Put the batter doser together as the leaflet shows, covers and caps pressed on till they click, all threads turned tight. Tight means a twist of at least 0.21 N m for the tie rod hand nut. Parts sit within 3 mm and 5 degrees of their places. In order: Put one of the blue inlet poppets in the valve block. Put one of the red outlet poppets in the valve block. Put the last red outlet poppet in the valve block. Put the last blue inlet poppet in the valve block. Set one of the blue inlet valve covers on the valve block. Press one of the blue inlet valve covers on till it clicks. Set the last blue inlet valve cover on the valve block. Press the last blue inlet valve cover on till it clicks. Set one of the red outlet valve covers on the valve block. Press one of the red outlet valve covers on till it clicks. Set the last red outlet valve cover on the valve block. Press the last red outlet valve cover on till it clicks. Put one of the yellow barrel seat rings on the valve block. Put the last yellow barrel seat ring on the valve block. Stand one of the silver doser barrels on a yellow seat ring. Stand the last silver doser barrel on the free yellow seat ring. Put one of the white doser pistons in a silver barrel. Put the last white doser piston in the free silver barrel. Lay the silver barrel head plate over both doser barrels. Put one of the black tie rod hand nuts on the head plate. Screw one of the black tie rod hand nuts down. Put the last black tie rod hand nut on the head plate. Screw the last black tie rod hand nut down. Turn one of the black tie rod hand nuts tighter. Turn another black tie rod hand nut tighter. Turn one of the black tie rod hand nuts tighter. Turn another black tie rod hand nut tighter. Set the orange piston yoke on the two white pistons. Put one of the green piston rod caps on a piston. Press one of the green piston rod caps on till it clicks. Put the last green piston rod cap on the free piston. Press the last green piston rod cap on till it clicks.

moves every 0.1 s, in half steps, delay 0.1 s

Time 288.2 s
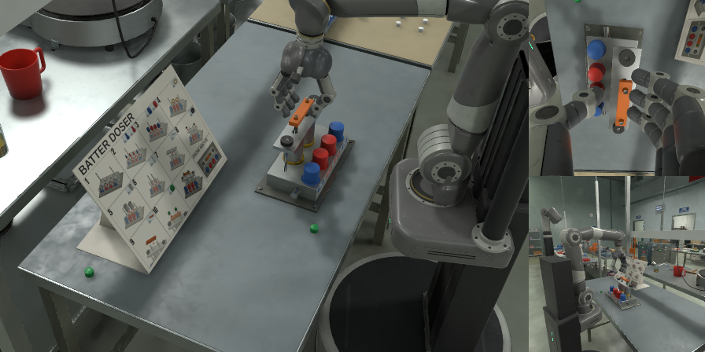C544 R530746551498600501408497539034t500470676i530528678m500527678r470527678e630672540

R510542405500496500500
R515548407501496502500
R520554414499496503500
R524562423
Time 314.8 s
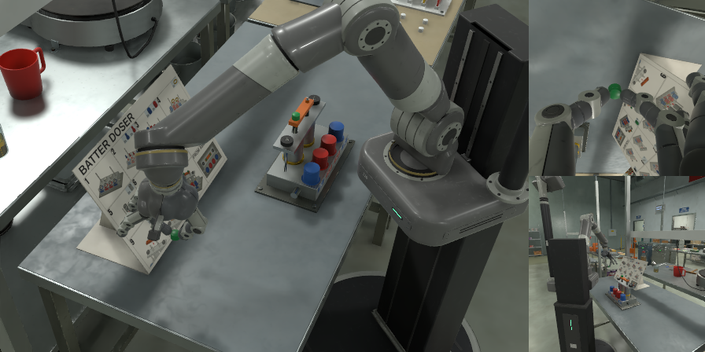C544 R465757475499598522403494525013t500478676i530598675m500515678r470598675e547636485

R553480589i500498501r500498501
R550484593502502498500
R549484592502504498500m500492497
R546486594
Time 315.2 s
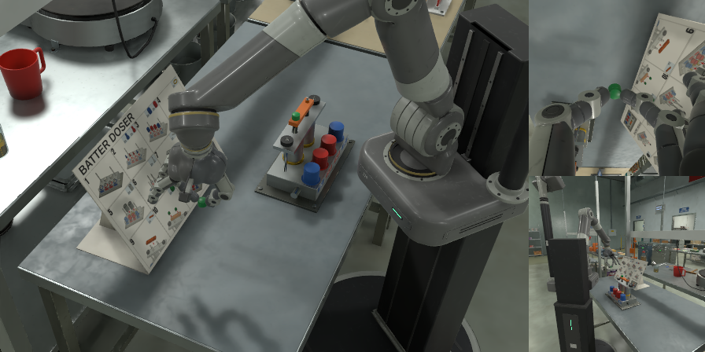C544 R477753495500598522404494526013t500478676i530595676m500515678r470595676e558629496

R546486594500502498500
R546486594t500505499m500493497
R544488594502502498500t500504499i500503498r500503499
R545488592i500506497m500495498r500506497
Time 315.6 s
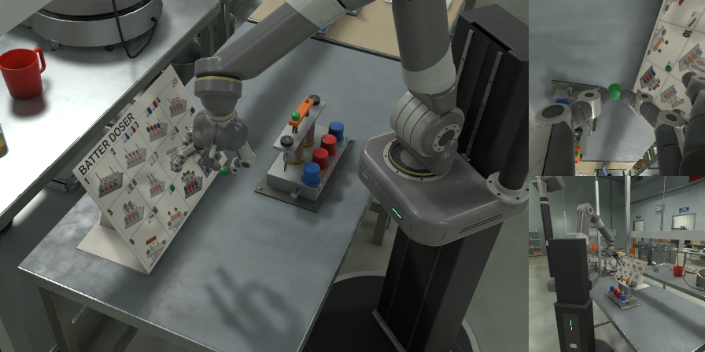C544 R487750516501598522404494528014t500478676i530595676m500515678r470595676e568625505

R547486590500502498500i500507497m500494497r500507497
R551486591m500495498
R553486591502502500500i500503498m500493497r500503498
R555484587502502500500t500505498
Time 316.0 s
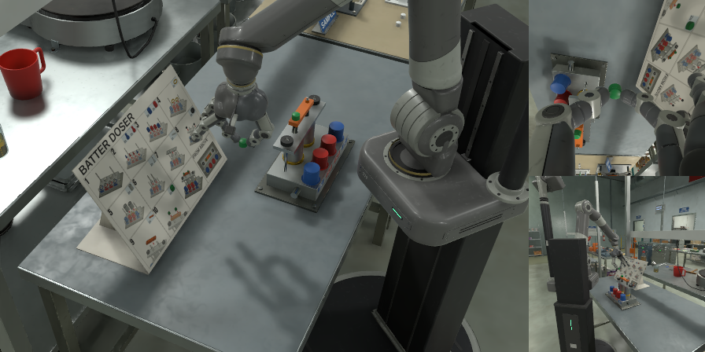C544 R500747539501598522405494529014t500478676i530602673m500515678r470602673e579622513

R560484584t500506498i500498501m500492497r500498501
R560484582502502498500i500496502r500496502
R562484580i500494503m500491497r500494503
R567484579
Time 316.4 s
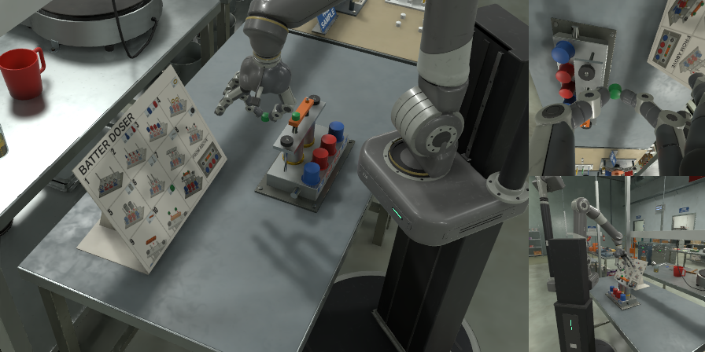C544 R511744555501598522405494530014t500478676i530600674m500515678r470600674e592622518

R571488576500502498500
R572492574i500497501r500497501
R567506567
R558520556
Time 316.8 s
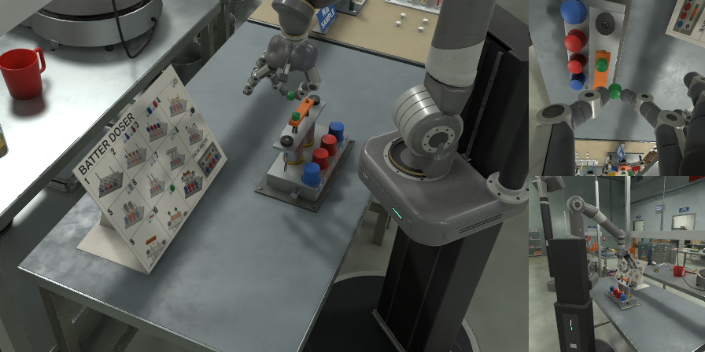C544 R527742572502598521405495531013t500478676i530596675m500515678r470596676e603623521

R539528534502502498500
R518530517
R505520507t500505498m500493497
Rt500503499i500504498m500496499r500504498
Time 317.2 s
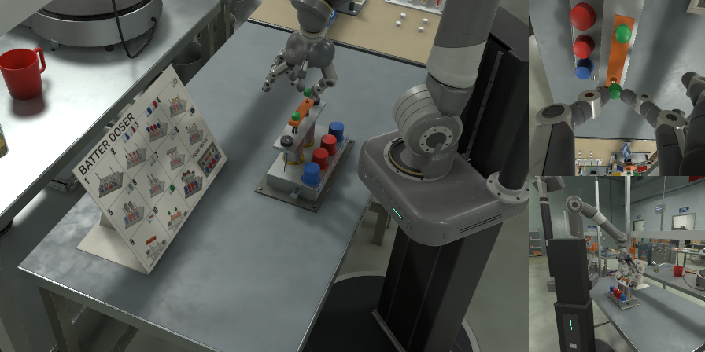C544 R535748579502598522405495532013t500478676i530594676m500515678r470594676e600622520

Ri500509496r500509496
Ri500511495r500511495
Ri500510495m500495498r500510495
Ri500507496r500507496
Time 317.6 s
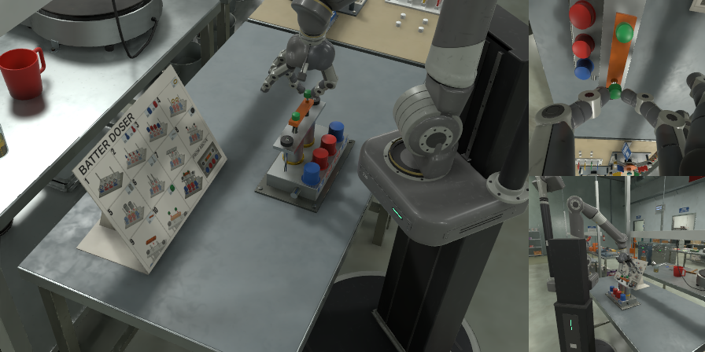C544 R535748579502597522405495532014t500478676i530603672m500516678r470603672e600622520

R500502498
R500506498
R500508498500500502500i500502499r500502499
R502510500
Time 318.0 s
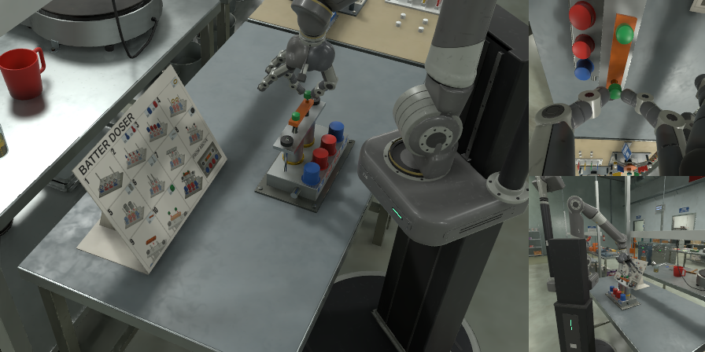C544 R535749579502597522405495532014t500478676i530608669m500515678r470608669e600622520

R502510500
R500510500
R500508500
R500508500
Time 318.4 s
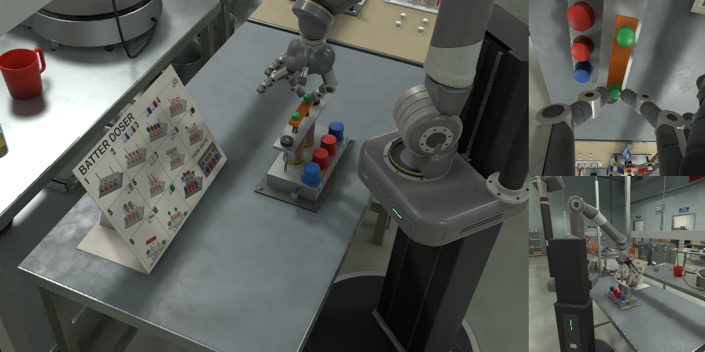C544 R535751579502597522405494532014t500478676i530610668m500515678r470610668e598622520

R500506500
hold
hold
Rt500502499m500497499
Rt500501500m500499500
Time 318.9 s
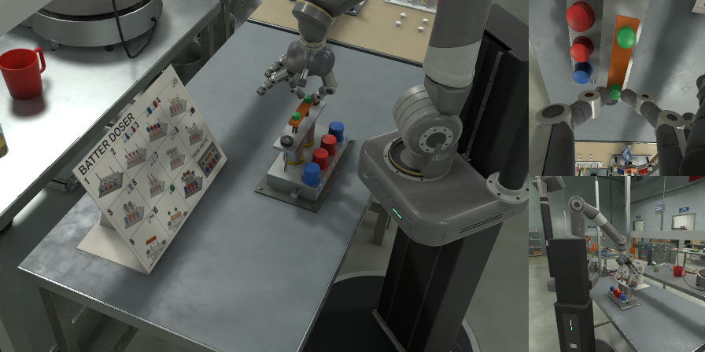C544 R535752579502597522405494532015t500478676i530610668m500516678r470610668e597622520

Rt500499500m500501500
Rt500497500m500503500
Rt500496500m500504500
Rt500494500i500503498m500508500r500503498
Rt500496500i500509494r500509494
Rt500499500i500511492r500511491
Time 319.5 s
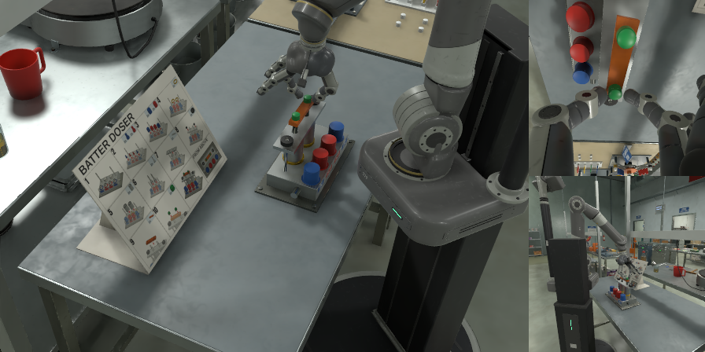C544 R535752579502597522405494532028t500472676i530616665m500523678r470615665e597622520

Ri500510492r500510492
Ri500506495r500506495
R500494500496500501500r500505496
R502484502485498504500r500505496
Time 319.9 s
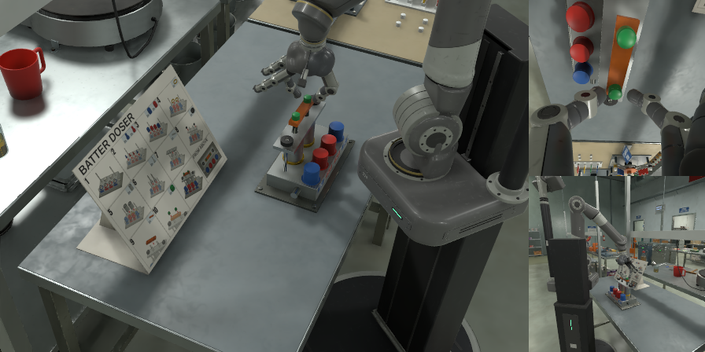C544 R535752579501598521405494532028t500473676i530621660m500525678r470621660e597622520

R499480504476498509500i500503497r500504496
R493480507472498510500
R482486511477500507500
R472494514490500502500i500504497r500504496
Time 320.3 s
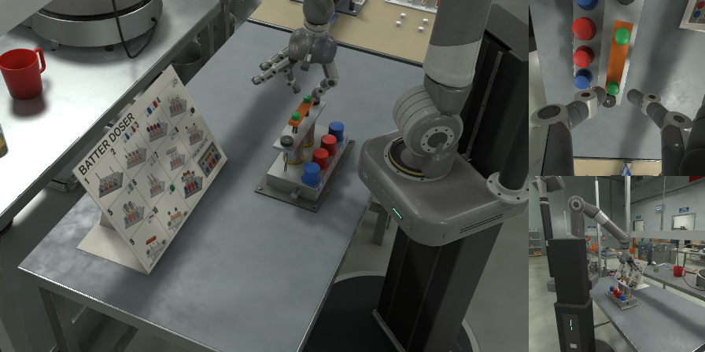C544 R533748580495600503405495532028t500473676i530621660m500525678r470621660e594622521

R472502512498500502500r500503497
R487508506i500503497
R498514502
R500522498
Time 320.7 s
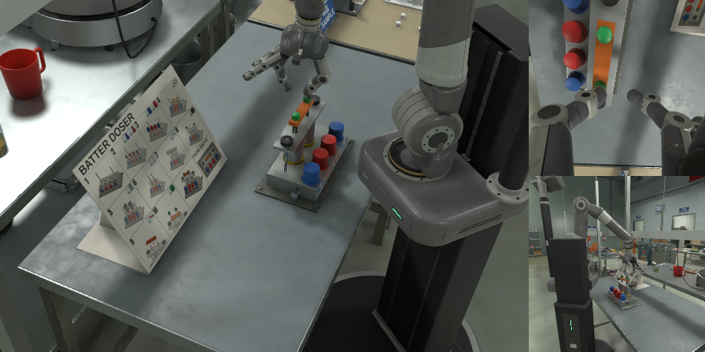C544 R529748581495600502405495532027t500474675i530625657m500525678r470620661e586622520

R500532498r500503497
R498536500
R498540500t500496503
Rr500503497
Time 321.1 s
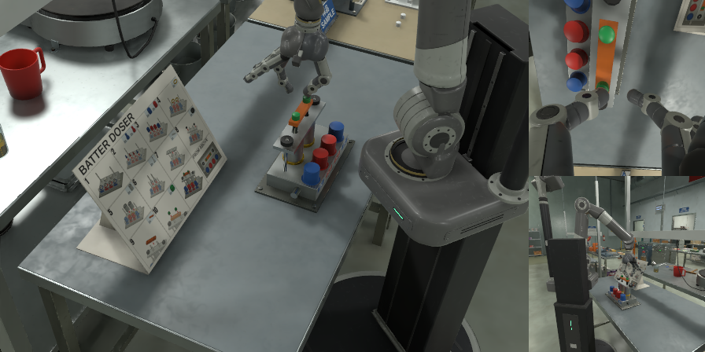C544 R530749581497600501405497532024t500478672i530625657m500525678r470619662e581622519

Rt500493506r500503497
Rt500491507r500503497
Rt500490507r500503497
R494530499t500489508
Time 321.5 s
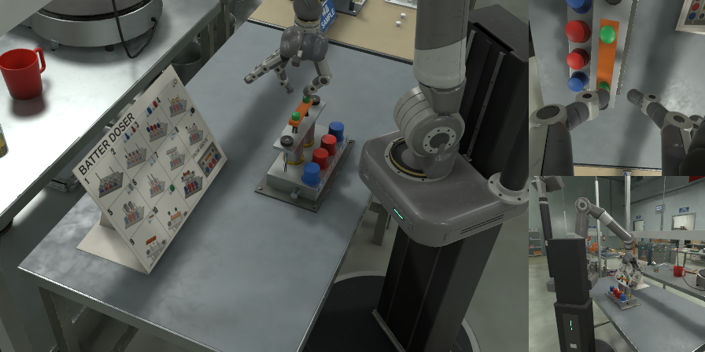C544 R530749581498600501405498532024t500478672i530625657m500525678r470617664e581622519

R494520499t500488508
R496508497t500488508
R498500498t500489506r500506495
R502490498t500484503m500507500
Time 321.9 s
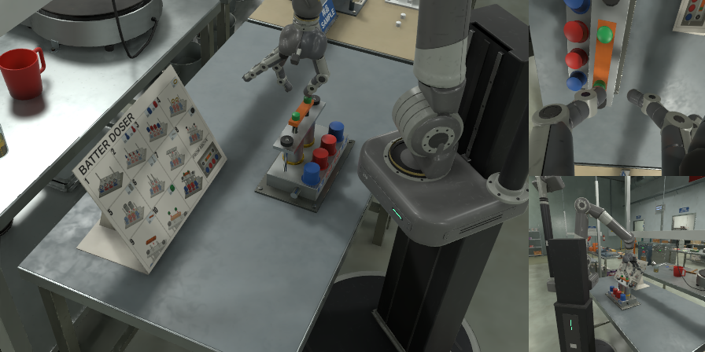C544 R529748582497600501405496532030t500472679i530625657m500525678r470616665e585622520

R504478499t500479501m500511500
R508460503t500489498r500505496
R514442512t500499496r500505496
R525430522t500506496r500505496
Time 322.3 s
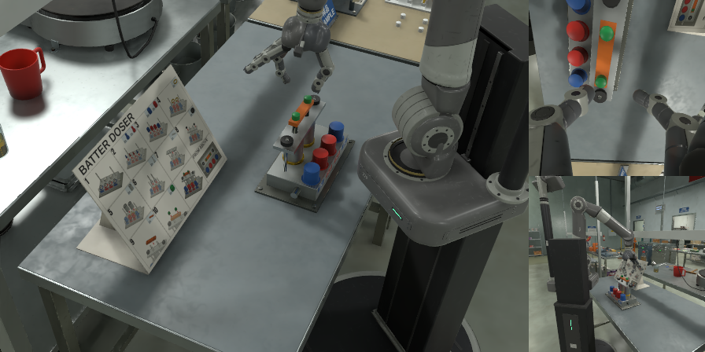C544 R531739583495600502405494532055t500456679i530625657m500535678r470620661e598622522

R537426534r500504496
R545432539r500503497e530502486
R546442542e509500481
R539462536e496498485
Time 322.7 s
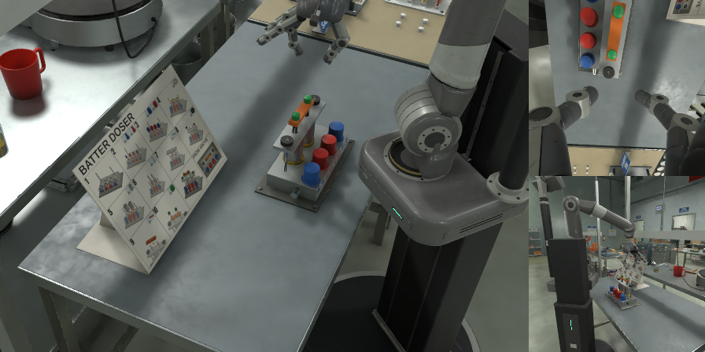C544 R540724591494600502405493532051t500462676i530625657m500535678r470624657e607623520

R528488527e485498492
R518504515e484498496
hold
R502502502
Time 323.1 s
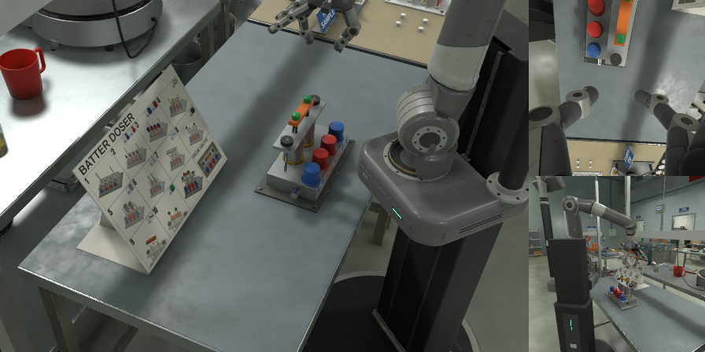C544 R544723594494600502405494532050t500462676i530625657m500536678r470624657e605623519

hold
hold
hold
hold
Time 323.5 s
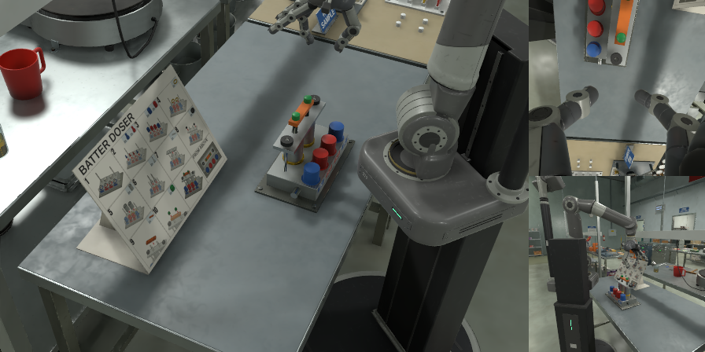C544 R544723595495600502405494532050t500462676i530625657m500536678r470624657e605623519

hold
hold
hold
hold
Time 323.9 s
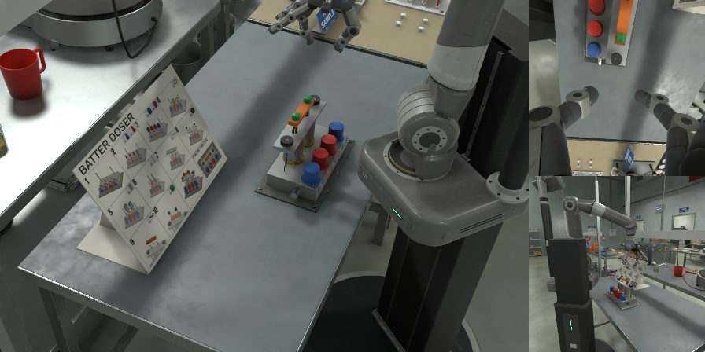C544 R544723595495600502405494532050t500462676i530625657m500536678r470624657e605623519

hold
hold
hold
hold
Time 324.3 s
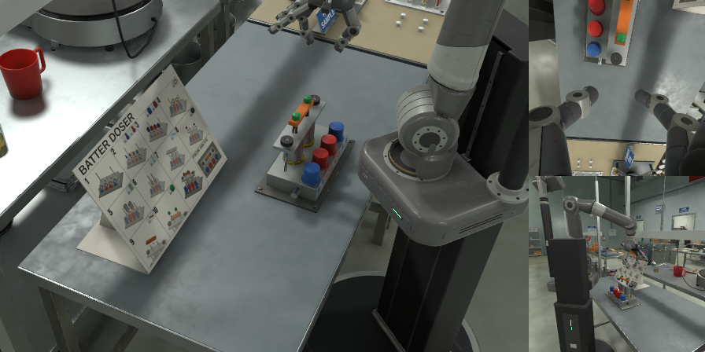C544 R544723595495600502405494532050t500462676i530625657m500536678r470624657e605623519

done
